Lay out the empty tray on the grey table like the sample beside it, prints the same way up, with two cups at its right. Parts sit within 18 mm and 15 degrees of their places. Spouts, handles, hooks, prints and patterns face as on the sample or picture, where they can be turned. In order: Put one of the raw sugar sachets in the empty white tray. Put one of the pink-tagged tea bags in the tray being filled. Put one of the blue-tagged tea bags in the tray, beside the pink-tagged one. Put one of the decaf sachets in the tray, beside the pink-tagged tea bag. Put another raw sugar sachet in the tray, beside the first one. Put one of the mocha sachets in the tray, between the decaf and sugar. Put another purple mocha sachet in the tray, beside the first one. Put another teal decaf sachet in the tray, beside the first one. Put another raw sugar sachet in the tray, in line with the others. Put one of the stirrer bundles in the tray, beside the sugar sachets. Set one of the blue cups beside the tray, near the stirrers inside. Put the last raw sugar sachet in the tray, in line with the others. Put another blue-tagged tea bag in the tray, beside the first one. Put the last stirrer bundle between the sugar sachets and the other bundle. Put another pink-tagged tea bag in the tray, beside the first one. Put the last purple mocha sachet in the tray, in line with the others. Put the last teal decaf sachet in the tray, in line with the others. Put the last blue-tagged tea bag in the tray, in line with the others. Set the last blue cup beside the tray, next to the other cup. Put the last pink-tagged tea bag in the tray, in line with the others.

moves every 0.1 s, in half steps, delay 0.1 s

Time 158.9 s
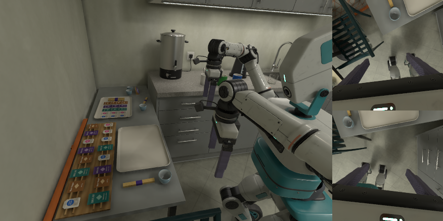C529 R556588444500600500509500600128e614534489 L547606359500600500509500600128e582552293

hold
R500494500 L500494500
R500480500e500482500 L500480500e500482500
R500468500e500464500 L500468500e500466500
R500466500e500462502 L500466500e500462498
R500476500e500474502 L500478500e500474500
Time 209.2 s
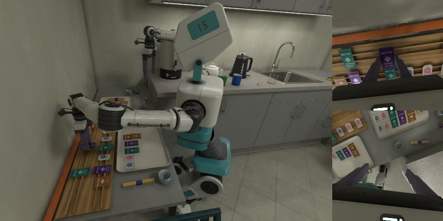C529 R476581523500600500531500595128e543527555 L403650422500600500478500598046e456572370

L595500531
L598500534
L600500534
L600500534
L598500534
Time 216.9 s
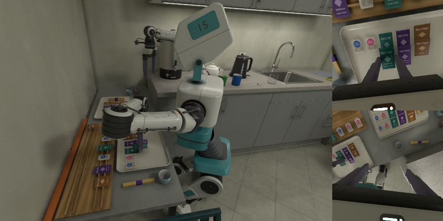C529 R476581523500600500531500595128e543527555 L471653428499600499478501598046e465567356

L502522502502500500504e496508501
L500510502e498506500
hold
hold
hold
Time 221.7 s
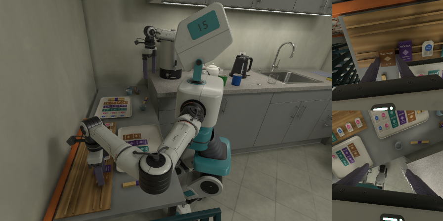C529 R476581523500600500531500595128e543527555 L437651374500600500478500598053e495585326

L531496581
L534500591
L536500594
L537500596e446468539
L537500596
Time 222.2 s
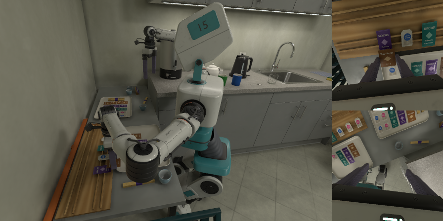C529 R476581523500600500531500595128e543526555 L446649395500600499478501598053e485580332

L535500596
L537500596
L537500596
L535500596
L536500594e448474586
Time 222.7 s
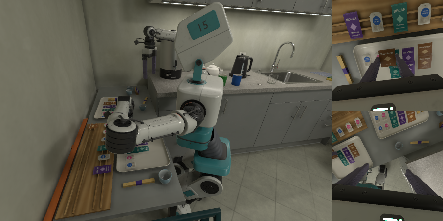C529 R476581523500600500531500595128e543526555 L456649422500600499478501598053e468572349

L536500594e455472593
L535500596
L535500596
L534508589
L531520581
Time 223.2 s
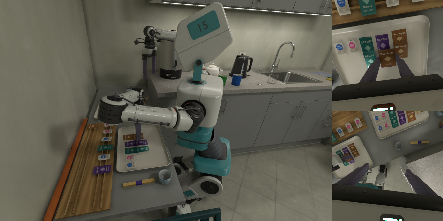C529 R476581523500600500531500595128e543527555 L467650448500600499478501598053e456566376

L519532553
L509536523
L503530506e497510510
L500518500502500500504
L498508500
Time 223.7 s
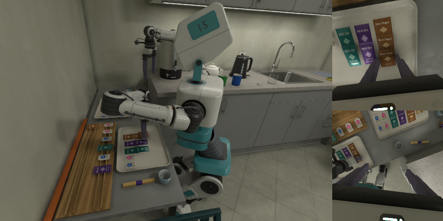C529 R476581523500600500531500595128e543527555 L472657461500600499478500598053e452569391

hold
hold
hold
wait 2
R496514514502508502460e500510516 L502480498
R494530529501518504460e502522531 L506456497500500500513
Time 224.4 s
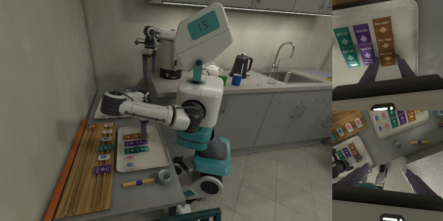C529 R476581523500600500531500595128e543527555 L471658461500600500478500598057e452570391

R492542543501526506460e507528537 L527438494
R489548549503530508500e508532542 L548428486
R489550551505532509460e509528536 L564428478
R487550551507534509460e508530531 L570438477
R487552551507534509460e504532531 L559454482
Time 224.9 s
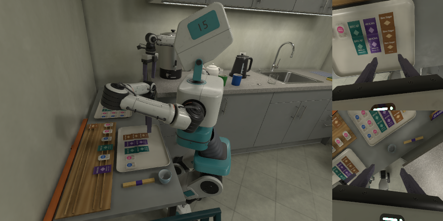C529 R473592534494600503553500585088e544534565 L481642457499600501478499598070e455560388

R489552551507532507500e504528527 L540470487
R489552551507532507500e501532524 L521486493498500498500
R487550551507534507500e499532522
R487550551507534507500e495528520
R489550551509532505500e491530519
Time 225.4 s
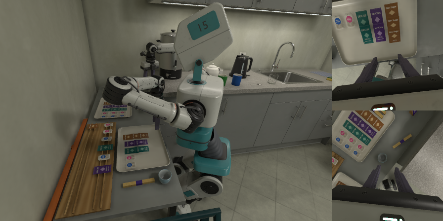C529 R470606548490599513578500563048e545543572 L490634454500600500478500598070e458555388

R489550551509532505500e490528515 L500500500
R487552551509534505500e488530513
R489550551509534505500e484532512
R489550551510532503500
R487550551510532503500
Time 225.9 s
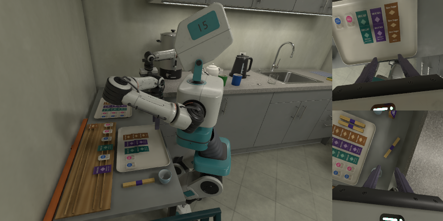C529 R467621563491597524594500535048e542551576 L490634454500600500478500598070e458555388

R487552551510534503500e475532507
R489550551510534501500e473532504
R489552551510532501500e472526498
R487550551510532501500e470534500
R489550551510532501500e466538499
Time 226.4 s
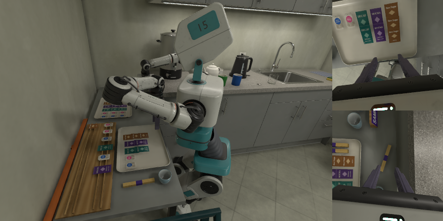C529 R464635577499594534600500503048e535558577 L490634454500600500478500598070e458555388

R489554549510532499500
R488554543510532499500
R492548529508526499500
R498540518506518499500
R499524508504510501500
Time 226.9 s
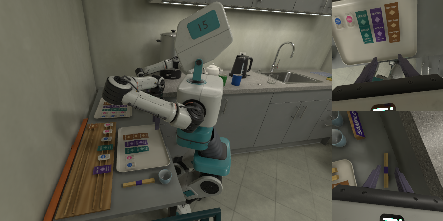C529 R461650589512591541596499474048e524567574 L490634454500600500478500598070e458554388

hold
hold
hold
R497510504
R497522506500502500500
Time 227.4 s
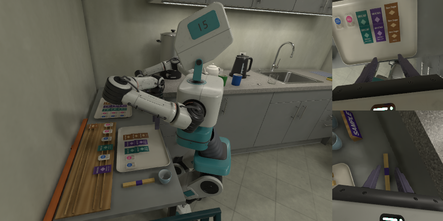C529 R461653590513590542595500469048e522569574 L490634454500600500478500598070e458554388

R497526504
R500520502
R500510500
hold
hold
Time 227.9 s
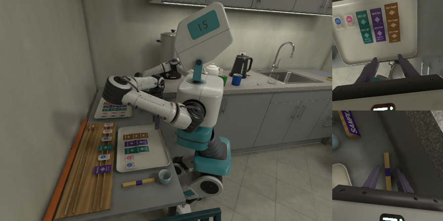C529 R461658591514590542595500468048e521572573 L490634454500600500478500598070e458554388

R500500500500500500466
hold
hold
hold
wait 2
R500496500
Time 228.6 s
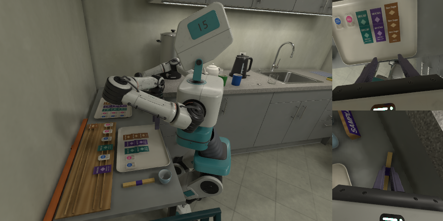C529 R460658591514590542595500468016e521572573 L490634454500600500478500598070e458554388

R500478500
R500464500500500500497
R500472500
R500490500
hold
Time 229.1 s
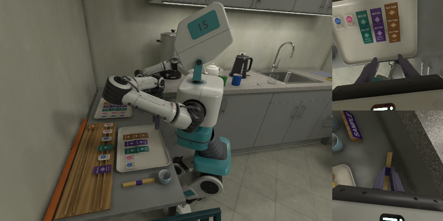C529 R460652591514590542595500468016e522569574 L490634454500600500478500598070e458554388

hold
R501482492500504500500
R501464480500510500500
R501460452500516500500
R502468424500522500500
R503480404500524500500
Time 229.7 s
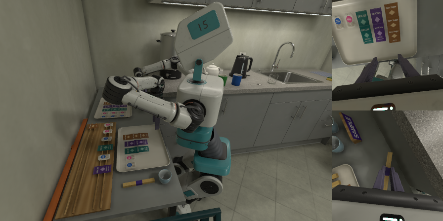C529 R461646586517590541592500462016e521567572 L490634454500600500478500598070e458554388

R504492398500526500500
R502500395498526500500
R502502397498526498500
R504502398500524498500
R504500396500524500500
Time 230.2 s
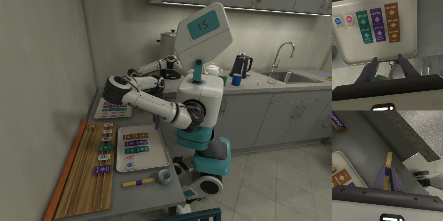C529 R461644558526590535580500441016e511565563 L490634454500600500478500598070e458554388

R502500395498526500500
R502500397498526500500
R502500397500526500500
R504500396500524500500
R504502398500524500500e473502446
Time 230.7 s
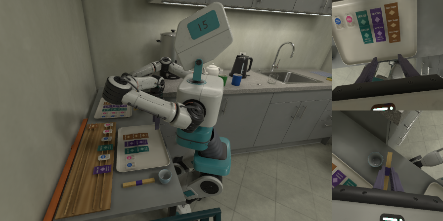C529 R462644529534590528564500423016e500567550 L490634454500600500478500598070e458554388

R502500397498526502500e473502444
R502498397498526502500e475506444
R504500396500524500500e478508440
R502502397500524500500
R502506397498526500500
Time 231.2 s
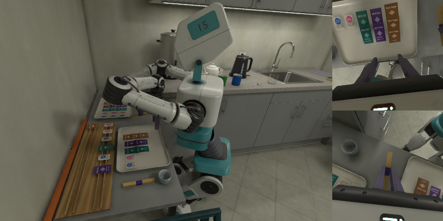C529 R462644500539590520544501410016e493568533 L490634454500600500478500598070e458555388

R503524407498526500500
R503540422500522500500
R501548452500516500500
R500546482500510502500
R498534498
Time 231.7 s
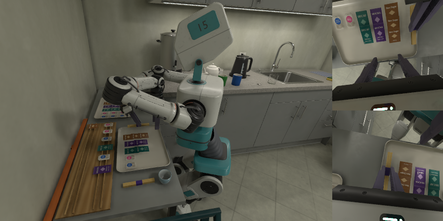C529 R463651477543590511524500403016e489576519 L490634454500600500478500598070e458554388

R500520500498500502504
hold
R500502500500500500500
hold
hold
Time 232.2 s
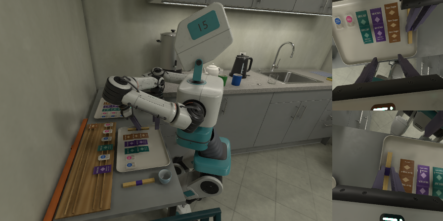C529 R463656477542590509522500402020e488578519 L490634454500600500478500598070e458555388

hold
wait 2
R497484504499496504500
R495466509497494508500
R484460526496488514500
R475464547495484520500
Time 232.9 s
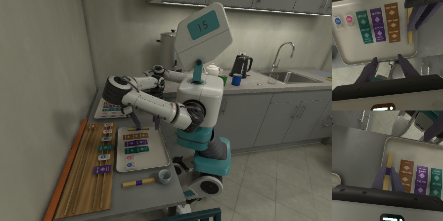C529 R462652478538592510525500403020e489575522 L490634454500600500478500598070e458555388

R475474561493482523500
R486484571491480523500
R506492572489480523500e545468597
R525494568489482523500
R545492557489482521500
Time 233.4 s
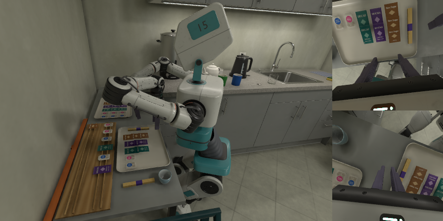C529 R460646496515599507543500409020e498565543 L490634454500600500478500598070e458555388

R557492544489482519500
R553496527492486515500
R540498516495490509500
R521498507
hold
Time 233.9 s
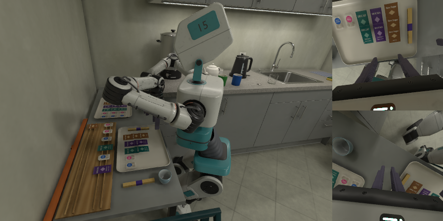C529 R472645505499600500554500416020e514562564 L490634454500600500478500598070e458555388

hold
hold
B500500501
B500500509
B500500525
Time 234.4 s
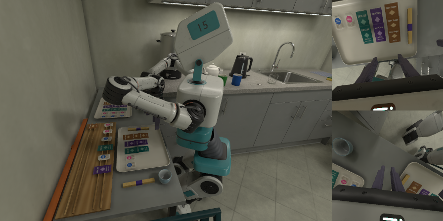C529 R472645505500600500554500416020e515561565 L490634454500600500478500597070e458555388

B500500541
R500500498 B499500554
R500500498 L500500498 B499500562
R500500498 B499500565
B500500562
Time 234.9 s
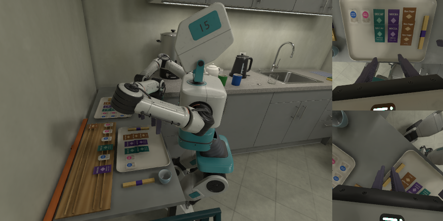C529 R463645487500600500569500428020e497561556 L491634441500600500460500592070e470555372

B500500553
B500500540
B500500525
R500500502 L500500502 B499500511
R500500502498500500500 B498500511
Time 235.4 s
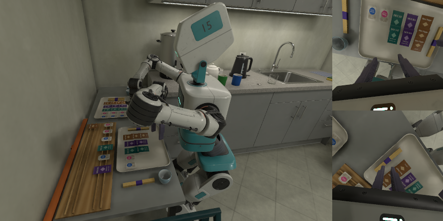C529 R459645472500600501580500439020e479561543 L493634430500600500446500584070e485555357

B496500524
B493500540
B491500553
R500500498 L500500498 B490499563
B489499568
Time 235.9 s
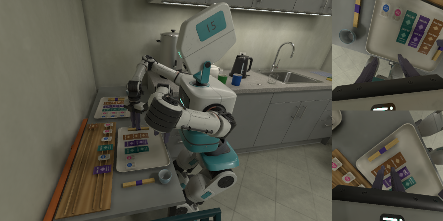C529 R460645458500600500587500451020e471562533 L500634422500600500435500576070e499555349

B489499568
B489499565
B490499558
B492500548
B495500535
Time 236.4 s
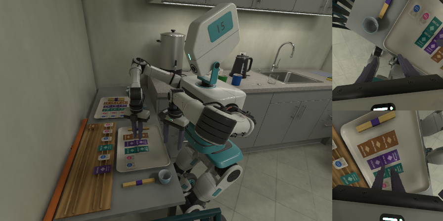C529 R467645435500600500596500474020e459562510 L515634409500600500418500558070e533555339

B497500519
R500500502 L500500502
R499500504
hold
hold
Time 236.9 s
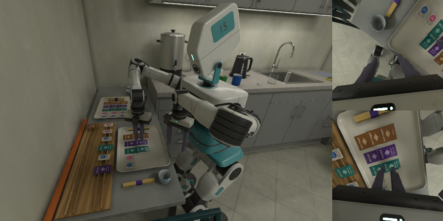C529 R469645431500600500598500478020e457562503 L518634407500600500416500554070e542555337

hold
R499500520500494500500 L508496485
R496500546500488500500 L517492466
R494500572500480500500 L530488446
R491500594500472500500 L538484428
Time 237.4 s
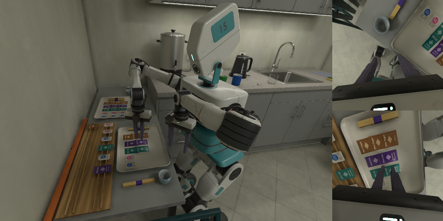C529 R468645438500600500599500485020e457562509 L520633402500600500416500554070e545555334

R492500604500468500500 L541480421
R492502606502468500500e533520610 L544480417e609522454
R492502606502468500500e544524607 L544480415e616528461
R492500606502466500500e552534606 L546480415e615536473
R491500608502466500500e563542601 L544480415
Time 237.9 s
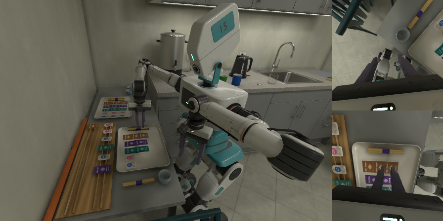C529 R466645466500600499599500515020e465568539 L532628380499600501415499553070e574562320

R491502608502468500500 L544480415
R491502608502468500500 L542480417
R491500608504468499500 L539482423
R489500608504468501500 L530486440
R489500608502468500540 L522490459
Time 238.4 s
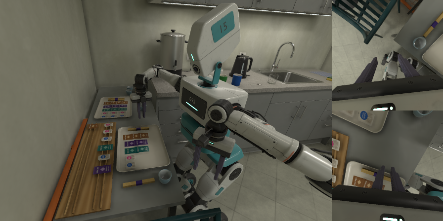C529 R464645496500600499589500545020e487583565 L543623358499600501415499553070e602575318

R491502610502466500540 L511494477
R491502608504466501540e581556525
R489500608504468501540e576540518
R489500608502468500540e574510516
R491502608502468498540e569488515
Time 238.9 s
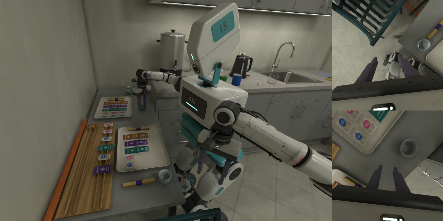C529 R462646525500600499571501571048e512599575 L545622354500600500416500553070e607578319

R490500602502470500522e561476512
R491498582502476500500e541472508
R494498558504484501500e527472506
R494500529
hold
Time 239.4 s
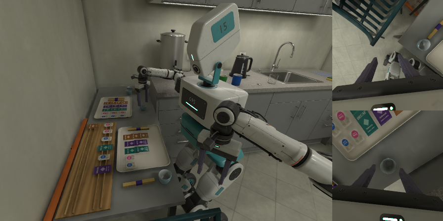C529 R461646546500600500553500585081e527594578 L545622354500600500416500553070e607578319

hold
hold
hold
hold
R500510500
R500522500
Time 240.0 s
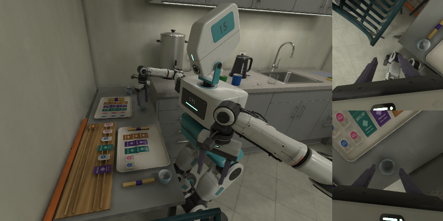C529 R460646547500600500554500584081e527593578 L545622354500600500416500553070e607578319

R500532500
R500536500
R500530500
R500520500
R502510500
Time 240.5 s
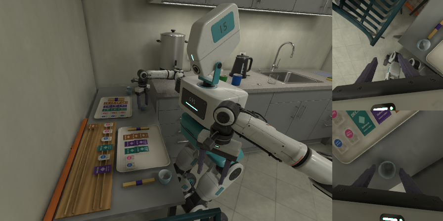C529 R460654547500600500554500584081e528593578 L545622354500600500416500554070e607578319

R500504500
hold
R500500500500500500474
hold
hold
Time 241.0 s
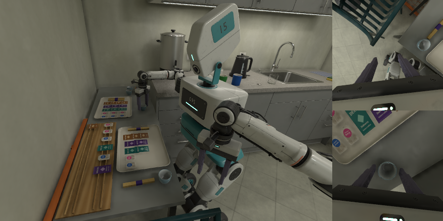C529 R460655547500600500554500584081e528592578 L545622354500600500416500553070e607578319

hold
hold
hold
R500498500500500500495
R500490500
R500482500e500506500
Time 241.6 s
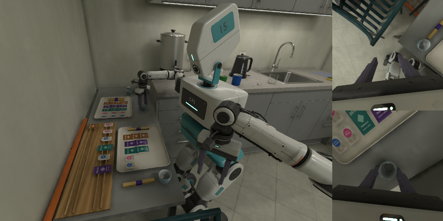C529 R460655547500600500554500584058e528592578 L545622354500600500416500553070e607578319

R500472500e498508500
R500468500
R500478498
hold
hold
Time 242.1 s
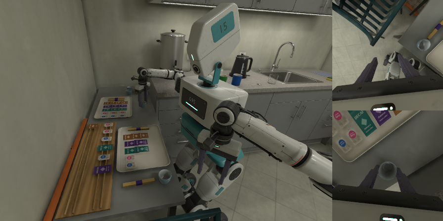C529 R460648547500600500554500584058e528593578 L545622354500600500416500554070e607578319

hold
R502486488500498500500
R504474470500496500500e486490500
R508478439500492500500e476480501
R514492411500490500500
R516498397498490500500
